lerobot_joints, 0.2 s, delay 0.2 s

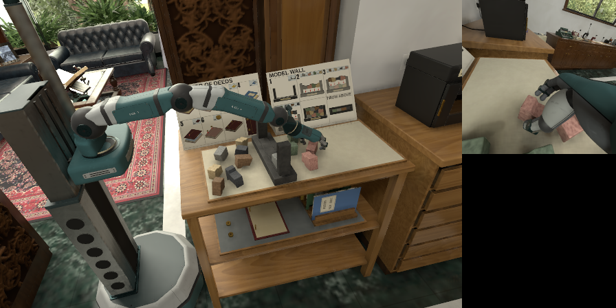R joints 7 76 41 18 43, 887 -74 57, 31 37 -88, 76 -65 0, 57, tips 15 11 124, 24 84 126, 6 83 126. Torso joints 650. Base. Camera 411 -934 733, 12 80 -59, 97 -22 -11
{"j1.pos": 7.4, "j2.pos": 76.1, "j3.pos": 40.6, "j4.pos": 17.6, "j5.pos": 42.6, "grip.pos": 60, "thumb_x.pos": 14.8, "thumb_y.pos": 11.1, "thumb_z.pos": 124.5, "index_x.pos": 24.2, "index_y.pos": 83.9, "index_z.pos": 125.7, "middle_x.pos": 6.1, "middle_y.pos": 83.0, "middle_z.pos": 125.6, "t1.pos": 649.9, "forward.pos": 0.0, "left.pos": 0.0, "turn_left.pos": 0.0}

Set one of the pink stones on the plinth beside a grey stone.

{"j1.pos": 7.5, "j2.pos": 78.1, "j3.pos": 39.0, "j4.pos": 17.0, "j5.pos": 42.6, "grip.pos": 46, "thumb_x.pos": 14.9, "thumb_y.pos": 17.3, "thumb_z.pos": 124.5, "index_x.pos": 24.2, "index_y.pos": 76.3, "index_z.pos": 125.7, "middle_x.pos": 6.0, "middle_y.pos": 73.7, "middle_z.pos": 125.7, "t1.pos": 650.0, "forward.pos": 0.0, "left.pos": 0.0, "turn_left.pos": 0.0}
